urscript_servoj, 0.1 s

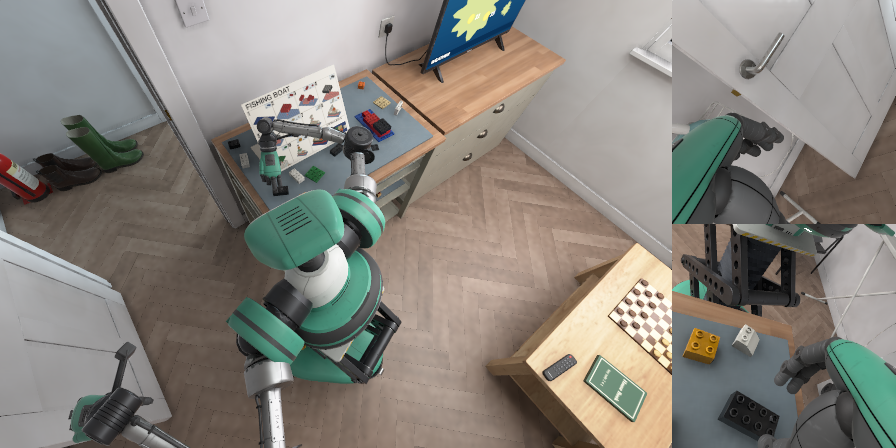R joints 102 63 -81 96 126 -100 -95, 451 -250 82, 0 1 -100, -68 74 0, 48, tips 15 15 124, 24 78 125, 6 79 125, -10 41 66, -22 39 59. L joints 95 145 -42 131 104 -83 33, 245 500 265, 0 1 -100, -77 -64 0, 96, tips 15 12 123, 21 -106 124, 4 -106 125, -13 -107 122, -28 -104 102. Torso joints 144. Base. Camera -94 210 1054, 23 -40 -88, -82 -57 4
servoj([1.7726, 1.1052, -1.4174, 1.6789, 2.2043, -1.7500, -1.6508]) # right
rq_move(128) # right
set_thumb([0.015, 0.015, 0.124]) # right
set_index([0.024, 0.078, 0.125]) # right
set_middle([0.006, 0.079, 0.125]) # right
set_ring([-0.010, 0.041, 0.066]) # right
set_little([-0.022, 0.039, 0.059]) # right
servoj([1.6578, 2.5305, -0.7410, 2.2797, 1.8235, -1.4529, 0.5790]) # left
rq_move(0) # left
set_thumb([0.015, 0.012, 0.123]) # left
set_index([0.021, -0.106, 0.124]) # left
set_middle([0.004, -0.106, 0.125]) # left
set_ring([-0.013, -0.107, 0.122]) # left
set_little([-0.028, -0.104, 0.102]) # left
set_torso([0.144])
set_base([0.000, 0.000, 0.0000])

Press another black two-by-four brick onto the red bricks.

servoj([1.7726, 1.1013, -1.4185, 1.6760, 2.2019, -1.7515, -1.6462]) # right
rq_move(127) # right
set_thumb([0.015, 0.016, 0.124]) # right
set_little([-0.021, 0.039, 0.059]) # right
servoj([1.6568, 2.5297, -0.7418, 2.2797, 1.8227, -1.4524, 0.5796]) # left
set_base([0.000, 0.000, 0.0001])
